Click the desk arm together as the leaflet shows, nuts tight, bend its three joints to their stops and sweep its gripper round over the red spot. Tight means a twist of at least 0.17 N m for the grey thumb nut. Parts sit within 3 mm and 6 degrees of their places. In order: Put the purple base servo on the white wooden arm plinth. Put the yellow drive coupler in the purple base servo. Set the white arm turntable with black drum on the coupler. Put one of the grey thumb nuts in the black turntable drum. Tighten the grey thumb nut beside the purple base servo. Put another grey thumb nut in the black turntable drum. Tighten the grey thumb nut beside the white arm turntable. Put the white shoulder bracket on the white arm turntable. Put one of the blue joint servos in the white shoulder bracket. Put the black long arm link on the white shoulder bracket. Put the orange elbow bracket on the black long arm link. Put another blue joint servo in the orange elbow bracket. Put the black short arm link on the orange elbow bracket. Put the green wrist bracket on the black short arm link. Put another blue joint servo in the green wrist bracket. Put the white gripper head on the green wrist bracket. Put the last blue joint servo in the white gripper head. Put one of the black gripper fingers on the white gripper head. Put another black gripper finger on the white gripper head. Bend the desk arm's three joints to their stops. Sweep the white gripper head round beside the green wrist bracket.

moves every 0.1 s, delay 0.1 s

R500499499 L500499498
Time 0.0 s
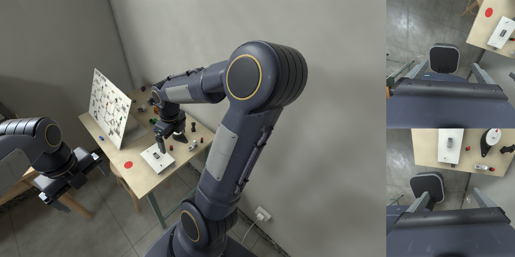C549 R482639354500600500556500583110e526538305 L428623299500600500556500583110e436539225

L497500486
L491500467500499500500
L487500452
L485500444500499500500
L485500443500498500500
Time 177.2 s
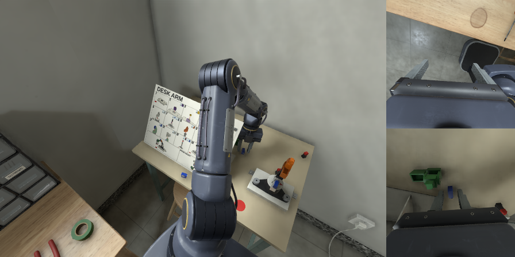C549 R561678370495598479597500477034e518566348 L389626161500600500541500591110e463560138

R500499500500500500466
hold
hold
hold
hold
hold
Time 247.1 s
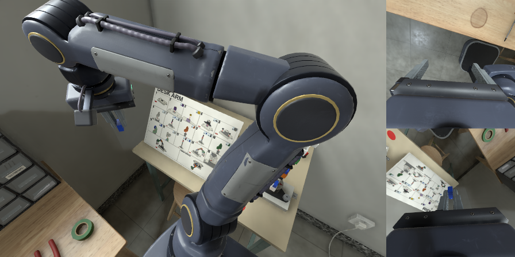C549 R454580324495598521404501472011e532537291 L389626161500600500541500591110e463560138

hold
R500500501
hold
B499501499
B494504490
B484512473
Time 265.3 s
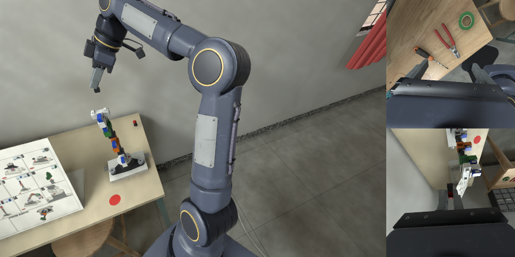C549 R424581363447582481534500406012e513544323 L389626161500600500541500591110e463560138

hold
hold
R499502488
R497504477
R497504472500501501500
R497506472
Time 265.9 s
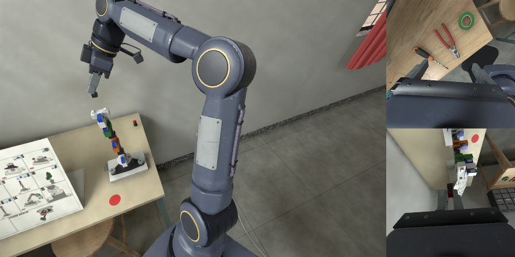C549 R423582357447582481534500406012e515543320 L389626161500600500541500591110e463560138

R498510479
R499514487
R500511495
R500506499
R501503500
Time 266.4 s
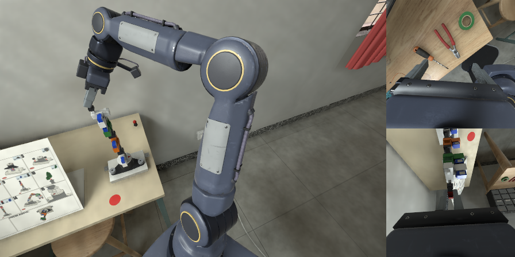C549 R422588349446582481533500406012e518541316 L389626161500600500541500591110e463560138

R501501500
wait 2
R500500500
R500501500
R501502500
R501502500
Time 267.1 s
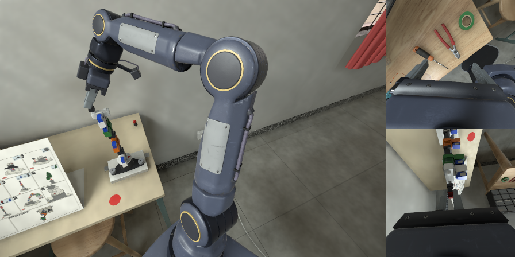C549 R422589350446582481533500406012e518541316 L389626161500600500541500591110e463560138

R501501500
hold
hold
hold
R501503500
R500506500
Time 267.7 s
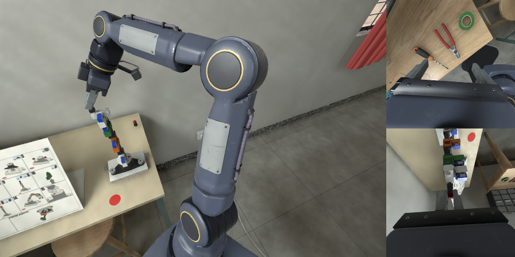C549 R422589350446582481533500406012e518541316 L389626161500600500541500591110e463560138

R500507500
R501506500
R502507500
hold
hold
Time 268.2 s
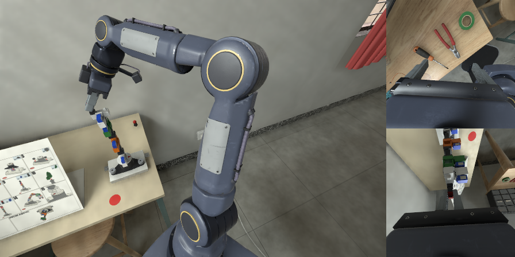C549 R422591350445581481533501406012e518541316 L389626161500600500541500591110e463560138

R501504501
R501501501
R501499500
R501498500
R501498500
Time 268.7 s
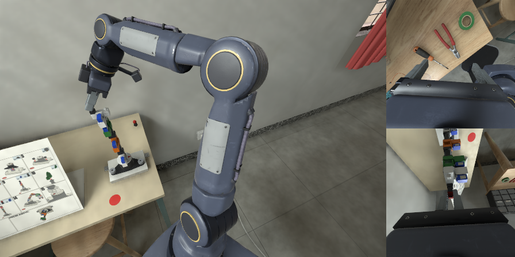C549 R422590349446582481533500406012e518541316 L389626161500600500541500591110e463560138

R500498500
hold
hold
R501495500
R501491500
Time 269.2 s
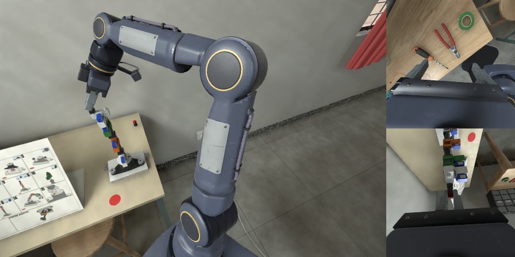C549 R422590349446582481533500406012e518541316 L389626161500600500541500591110e463560138

hold
hold
R501499500
hold
R501498501
R502489509
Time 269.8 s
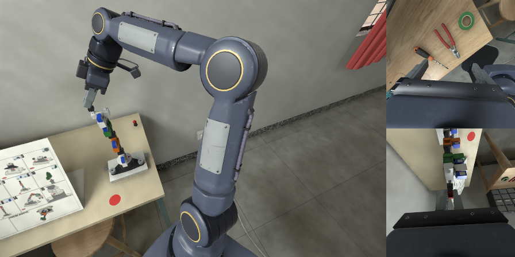C549 R422588350446582481533500406012e518541316 L389626161500600500541500591110e463560138

R504480518
R505476527e492506515
R505481530
R504494524
R502507512
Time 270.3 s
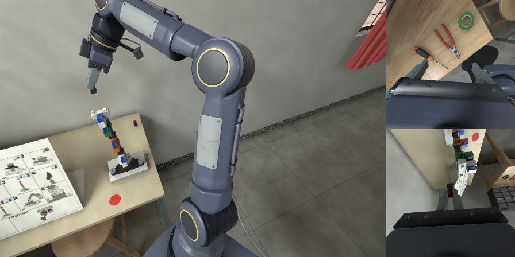C549 R424579361446582481533500406012e514543321 L389626161500600500541500591110e463560138

R502508505
hold
hold
hold
hold
R499501488
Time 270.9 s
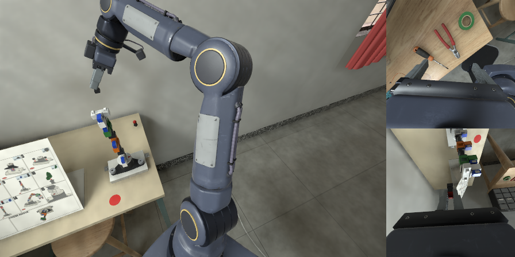C549 R424581363446582481533500406012e514544323 L389626161500600500541500591110e463560138

R497503476500500499500
R496504471
R497506473
R498511480
R499514488
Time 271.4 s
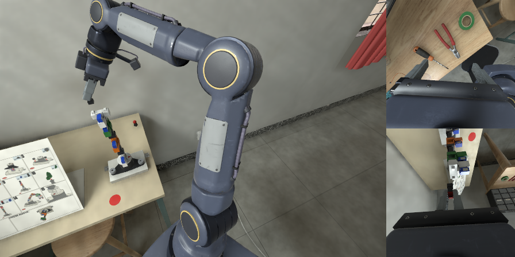C549 R422584351447583481533500406012e517542318 L389626161500600500541500591110e463560138

R500512494
R501506499
R501502500
hold
hold
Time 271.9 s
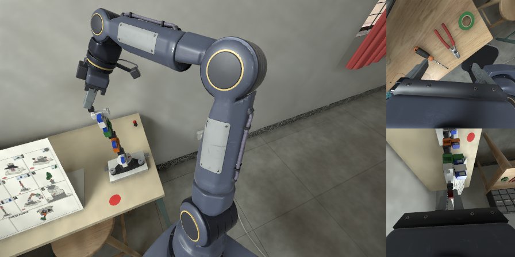C549 R422588349447583481533500406012e518541317 L389626161500600500541500591110e463560138

hold
R501501500
R501502501
R501503501
hold
R501501500
hold
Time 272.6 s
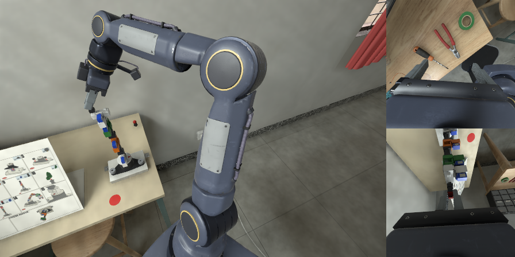C549 R422589349447582481533500406012e518541317 L389626161500600500541500591110e463560138

hold
hold
R500504500
R500507500
R501508500
R502509500
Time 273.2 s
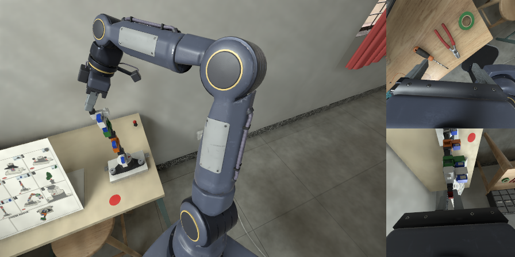C549 R422591349446582481533500406012e518541317 L389626161500600500541500591110e463560138

hold
R501508501500500498500
hold
hold
R501505501
R501502501
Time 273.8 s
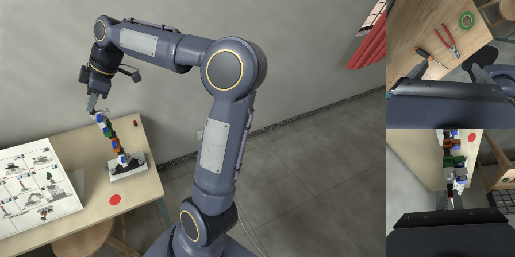C549 R422591350446582481533500406012e518541317 L389626162500600500541500591110e463560138

R501499500
R501498500
R501497500
hold
hold
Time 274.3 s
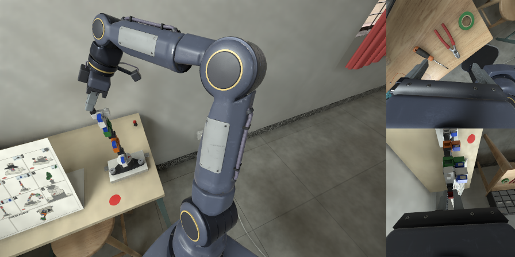C549 R422591350447583481533500406012e518541317 L389626161500600500541500591110e463560138

R500498499500500500510
R500498499500500500508
hold
hold
hold
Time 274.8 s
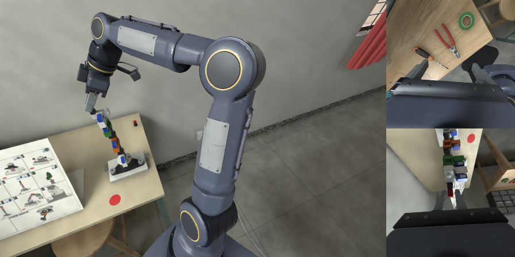C549 R422590349447583481533500406021e518541317 L389626161500600500541500591110e463560138

hold
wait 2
R514486506
R527477514501501500515
R535493524501503499500
R535520532501506497500
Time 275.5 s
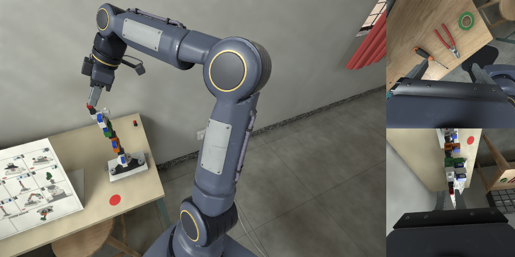C549 R427585352447583482533500406020e520541315 L389626161500600500541500591110e463560138

R527537536501509495500
R517544538501511494500
R505546537501511493500
R498548538501513493500
R492548538502513493500
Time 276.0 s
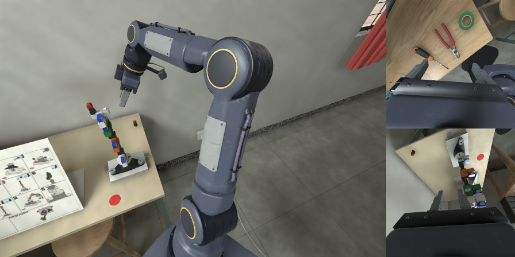C549 R439604371453588491517499401035e519542319 L389626161500600500541500591110e463560138

R490548538501514492500
R488547536501514492500e475521531
R487546535501514493500
R488546535500514493500
R487545535499513493500
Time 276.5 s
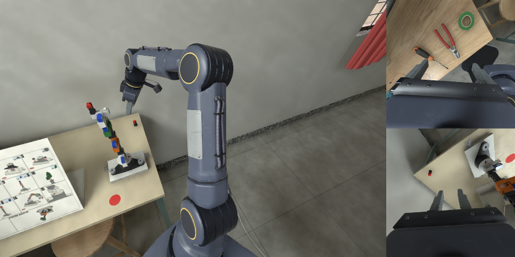C549 R434630391465594502492500400035e506552335 L389625161500600500541500591110e463560138

R486547536499513494500
R487546534500512494500
R487544532500510495500
R487544529500508496500
R490539521500506498500
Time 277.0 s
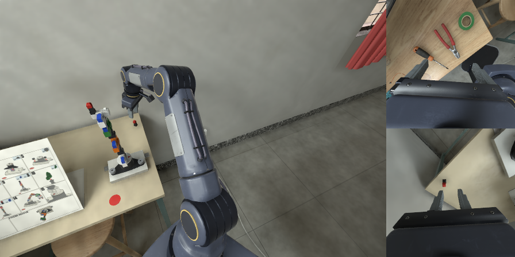C549 R427655410478597507470500405035e487572349 L389625161500600500541500591110e463560138

R492531512500504499500
R496517505
hold
hold
hold
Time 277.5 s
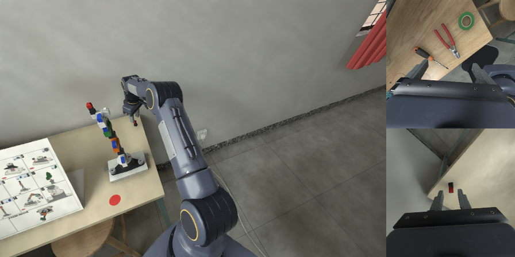C549 R423669416481598507464500407035e480584353 L389625161500600500541500591110e463560137

hold
hold
R498508500500501500500
R496517500500502500500
R495520500
R497515501
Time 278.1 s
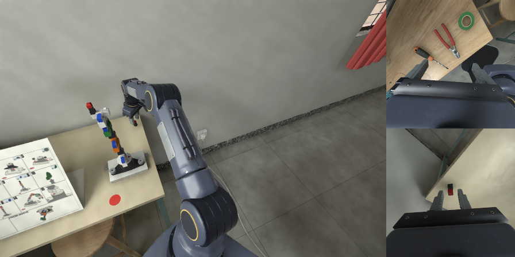C549 R422673416481598507463500407035e478587354 L389625161500600500541500591110e463560137

R499508501
hold
hold
R501499500500500500465
R501499500
hold
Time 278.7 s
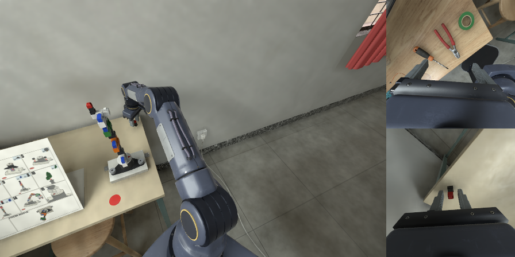C549 R421677416481598508462500407035e477590354 L389625161500600500541500591110e463560137

hold
hold
hold
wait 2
R501479495
R502459490500498500500e511472493
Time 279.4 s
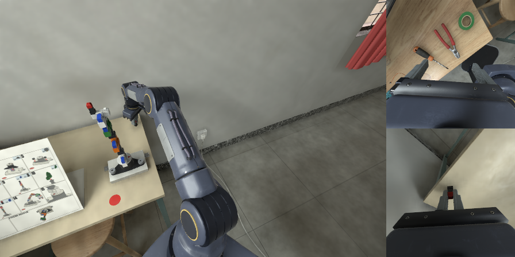C549 R421677416481598508462500407012e477590354 L389625161500600500541500591110e463560137

R505448481500495500500
R507448472500493500500
R507449467500491500500
R507448465499489500500
R508450465499487500500
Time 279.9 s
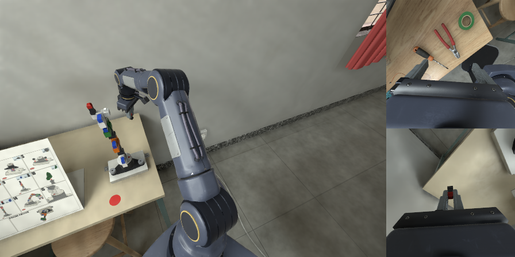C549 R424652405480598507472501404012e485569346 L389626161500600500541500591110e463560138

R508448464499486500500
R508449464499486499500
R508449464499485499500
R508450464500485500500
R508450465500486500500
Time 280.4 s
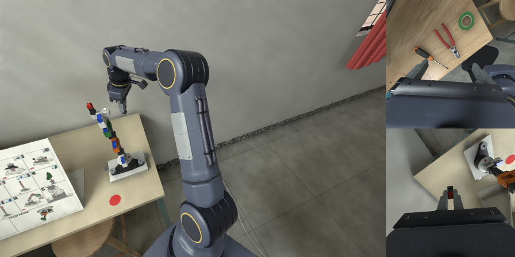C549 R427625387479598501497500400012e496553334 L389626161500600500541500591110e463560138

R508448464499486500500e519486482
R508448464499486500500
R508450466499487500500
R508450465499488500500
R508454467500491499500
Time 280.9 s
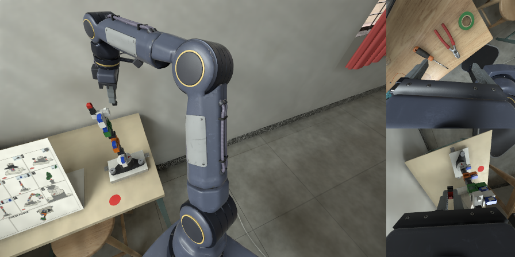C549 R431597368479598496522500402012e506544323 L389626161500600500541500591110e463560138

R507460470500493499500
R505477477499495500500
R504495485499497500500
R502502493
hold
